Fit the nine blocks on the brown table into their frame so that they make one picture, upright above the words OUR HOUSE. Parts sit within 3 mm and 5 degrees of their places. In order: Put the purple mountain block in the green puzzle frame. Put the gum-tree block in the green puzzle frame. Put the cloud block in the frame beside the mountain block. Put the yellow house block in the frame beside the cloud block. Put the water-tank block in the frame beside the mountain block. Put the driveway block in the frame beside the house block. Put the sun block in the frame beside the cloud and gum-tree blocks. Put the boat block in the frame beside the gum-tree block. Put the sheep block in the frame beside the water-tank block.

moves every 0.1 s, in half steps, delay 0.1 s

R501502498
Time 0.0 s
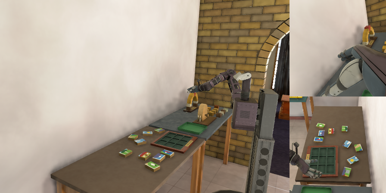C512 R604598783414548520521497598081t513490603i518589604m503590605r489590602l476588586e695557772

Rm500499500
Ri498500500m500484499r500491501l500498501
Ri496500500m500463488r500464495l502480506
Ri496500500m501453468r502447473l505455497
Ri497500500m502465463r502457456l506449473
Rm501485473l503468461
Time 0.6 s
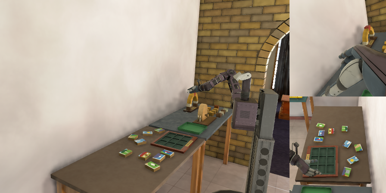C512 R604598783414548520521497598062t513490603i514589604m504540577r491536577l481542582e696557772

Rm501496489l502490471
Rm500499495r500500495l500500486
Rm500500496r500501496
R499496498m500500497l500501497
R499484498e500482500
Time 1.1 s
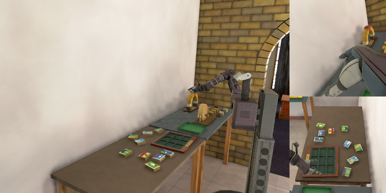C512 R604598783414548520521497598061t513489603i513589604m505537563r491534557l482532551e696557772

R499468498r500500499e500464500
R501452498e500452500
R501444498e503450497
R501446498e505452497
R499454498e501456498
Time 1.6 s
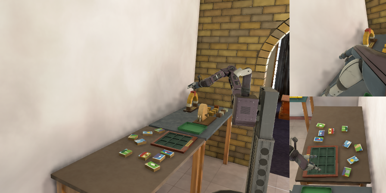C512 R604586783414548520521497598061t513489603i513589604m505536562r491534556l482533550e696546772

R499458498e500456500
R499458498e500456500
R501460498e500456500
R501466498e498458501
R499476498e495464505
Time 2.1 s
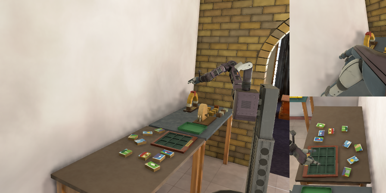C512 R604575783414547520521497598061t513489603i513589604m505536562r491534556l482533550e696535772

R499490498
hold
hold
hold
hold
hold
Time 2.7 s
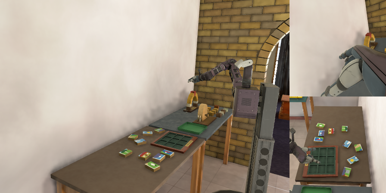C512 R604574783414548520521497598061t513489603i513589604m505536562r491534556l482533550e695533772

B501503499
B505509497
B510517494
B515525490
B519534487
B523541485
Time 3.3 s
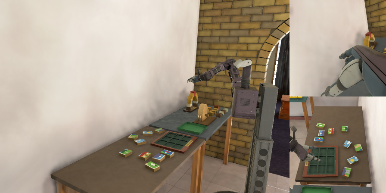C512 R600574779415547522523497597061t513489603i513589604m505536562r491534556l482533550e689533765

B527546483
B530552480
B532556479
B535560477
B536561477
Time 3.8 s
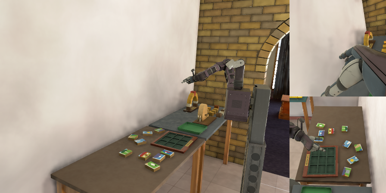C512 R585574766416547527529497596061t513489603i513589604m505536562r491534556l482533550e672533745

B537563476
B537563476
B536562477
B535561477
B533558478
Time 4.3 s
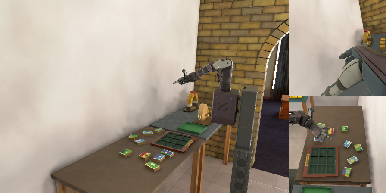C512 R564574752419547534537497593061t513489603i513589604m505536562r491534556l482533550e650533723

B530552480
B527546483
B524540485
B520534487
B515526490
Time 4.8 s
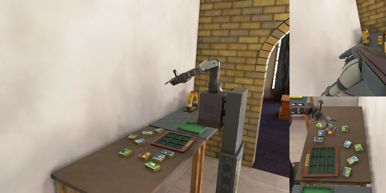C512 R548574742421548540543497590061t513489603i513589604m505536562r491534556l482533550e633533709

B510518493
B505510496
hold
hold
hold
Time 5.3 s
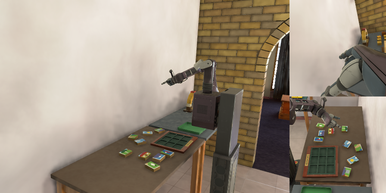C512 R543574739422548541545497589061t513489603i513589604m505536562r491534556l482533550e629533706

hold
hold
hold
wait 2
R501504498498500499500
R506510502494502498500
